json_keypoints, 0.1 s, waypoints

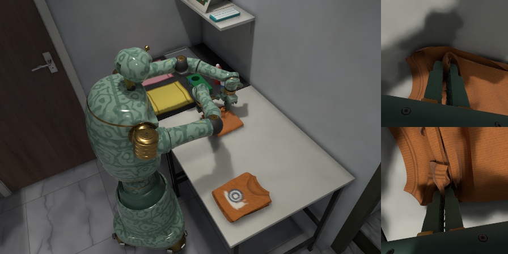R 473 115 834, 16 11 -98, 11 -99 -10, 4. L 607 134 834, -11 8 -99, 11 -99 -10, 7. Base. Camera 57 -1057 1990, 18 69 -70, 94 -33 -8
{"right": {"points": [454.3, 101.5, 951.5, 471.9, 127.0, 834.9, 474.6, 103.3, 832.6]}, "left": {"points": [620.3, 124.4, 952.8, 608.1, 120.8, 832.7, 605.1, 147.8, 835.3]}, "base": [0.0, 0.0, 0.000]}

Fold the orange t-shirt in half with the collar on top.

{"right": {"points": [457.1, 85.8, 951.5, 474.8, 110.4, 834.9, 477.3, 88.1, 832.7]}, "left": {"points": [623.1, 108.8, 952.8, 611.0, 104.6, 832.7, 607.8, 132.3, 835.3]}, "base": [-2.2, 14.4, 0.000]}
